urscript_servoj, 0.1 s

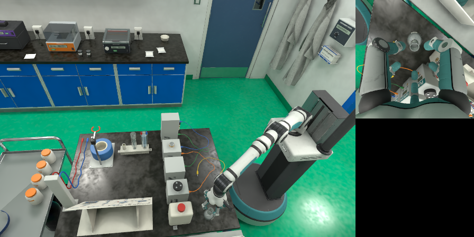R joints -33 70 39 0 70 54, 685 401 168, 0 0 -100, 93 -36 0, 74, tips 0 -45 146, 43 -14 146, 27 36 147, -26 36 147, -43 -14 146. Torso joints 727. Base. Camera 1031 849 1330, -14 -69 -71, -99 12 8
servoj([-0.5681, 1.2218, 0.6861, 0.0039, 1.2289, 0.9369])
rq_move(136)
set_thumb([0.000, -0.045, 0.146])
set_index([0.043, -0.014, 0.146])
set_middle([0.027, 0.036, 0.147])
set_ring([-0.026, 0.036, 0.147])
set_little([-0.043, -0.014, 0.146])
set_torso([0.727])
set_base([0.000, 0.000, 0.0000])

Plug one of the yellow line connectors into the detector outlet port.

servoj([-0.5698, 1.2642, 0.6681, 0.0042, 1.2045, 0.9382])
rq_move(164)
set_thumb([0.000, -0.035, 0.146])
set_index([0.033, -0.011, 0.146])
set_middle([0.021, 0.028, 0.147])
set_ring([-0.020, 0.028, 0.147])
set_little([-0.033, -0.011, 0.146])
set_base([0.000, 0.000, -0.0001])
